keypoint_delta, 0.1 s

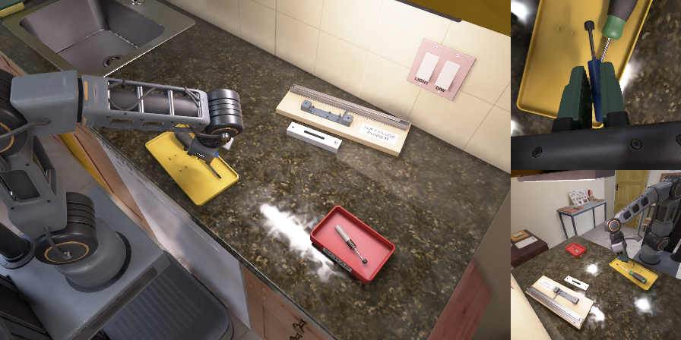R -138 602 507, -35 88 32, 36 -19 91, 12. Base. Camera 686, -2 80 59, 100 3 0

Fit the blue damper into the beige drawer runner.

R524490517524511482506511476
